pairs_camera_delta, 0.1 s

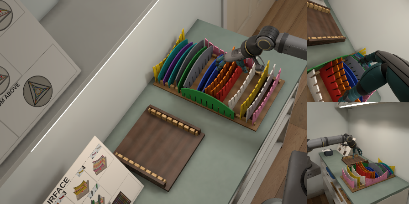R 287 -120 1524, 13 48 87, -96 -15 23, 81, tips 13 -10 103, 18 89 104, 3 90 105. Base. Camera 1453, -14 -55 -83

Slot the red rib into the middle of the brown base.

position x=+7 y=-2 z=+0 rotation rx=-2.9 ry=+0.0 rz=+4.1 thumb thumb_x=+0 thumb_y=+0 thumb_z=+0 index index_x=+0 index_y=+0 index_z=+0
